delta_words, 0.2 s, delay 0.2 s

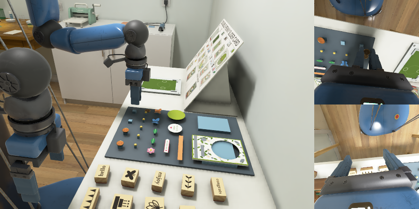R -215 357 304, -8 100 1, 6 0 100, 94. L -58 373 652, -1 100 0, 13 0 99, 19. Base. Camera 1226, 2 52 86, 100 -4 0

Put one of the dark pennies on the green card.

R right 0 L right 36 up 20 away 85 tipleft 2 close 7 B500500500
